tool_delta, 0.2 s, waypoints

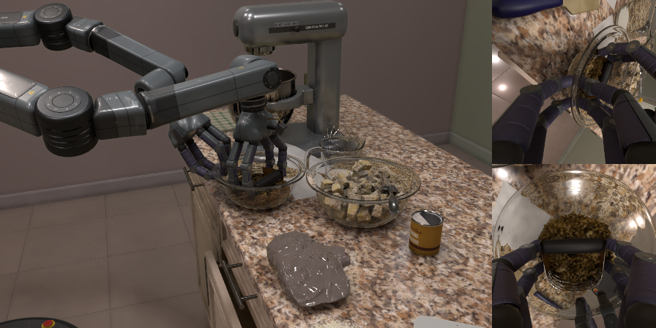R 14 536 1151, 6 100 -5, -65 0 -76, 105, tips 22 -63 176, 22 61 176, -22 61 176, -22 -62 176. L -81 524 1186, 61 76 -22, 71 -65 -26, 1, tips 22 12 175, 22 -8 175, -22 -8 175, -22 13 175. Camera 1509, -2 40 92, 100 4 0

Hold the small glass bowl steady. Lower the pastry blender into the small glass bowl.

R500500500500500500515t500494499i500509499m500508499r500493499 L500501500499500500499t500485493i500524487m500525486r500475488
